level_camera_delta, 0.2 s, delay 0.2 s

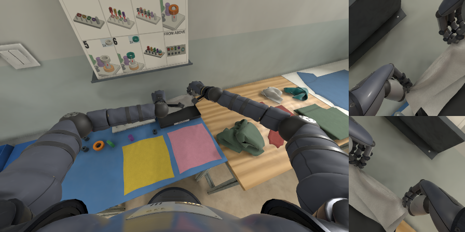R 101 505 583, -20 88 42, -45 -47 76, 0, tips 16 46 122, 20 58 126, 4 54 125, -12 49 121, -28 51 109. L -80 520 528, -11 88 46, 12 47 -87, 0, tips 12 -44 121, 22 -51 126, 3 -56 126, -13 -47 122, -28 -49 109. Base. Head 0 52. Camera 660, 0 79 62, 100 0 0

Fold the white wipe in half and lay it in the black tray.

R489509544510500503501t502522488i500481493m500491496r500500500l500500500 L489510542510500504500t506479489i498518492m502510494r500500500l500500500 B500500500 E500500
